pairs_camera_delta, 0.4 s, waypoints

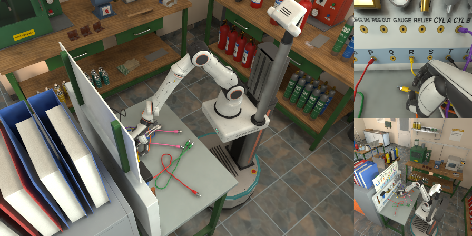R -220 223 1618, 15 94 30, -96 21 -20, 4, tips 24 48 155, 25 86 156, 9 62 106, -14 57 94, -30 56 85. Base. Camera 1409, 1 -64 -77

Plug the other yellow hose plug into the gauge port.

position x=+0 y=+19 z=+10 rotation rx=-0.3 ry=-0.2 rz=-0.2 grip=+1 thumb thumb_x=-1 thumb_y=+0 thumb_z=+0 index index_x=+0 index_y=-1 index_z=+0 middle middle_x=+0 middle_y=+0 middle_z=+0 ring ring_x=+0 ring_y=+0 ring_z=+0 little little_x=+0 little_y=+0 little_z=+0 | base forward=+0 left=+0 turn_left=+0.0
